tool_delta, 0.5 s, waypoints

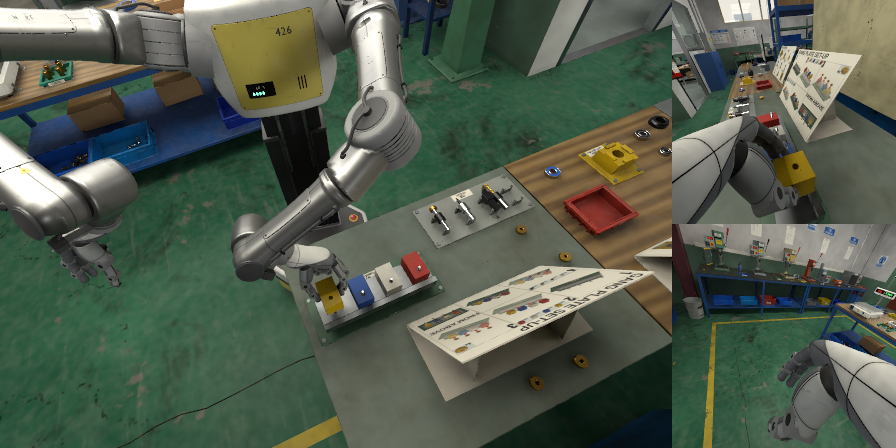R -501 543 256, -6 93 -37, -95 7 32, 51, tips 13 17 134, 26 84 135, 7 84 136, -11 43 71. L -80 734 286, 17 89 -43, -92 -1 -40, 38, tips 14 -24 134, 26 -77 135, 8 -78 135, -11 -46 60. Base. Camera 880, -7 84 54, 100 9 0

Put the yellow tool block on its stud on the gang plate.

R500500500500500500499t500500500i500501500m500500500r500500499 L495499507501500499485t503467489i498518496m499517494r500501500
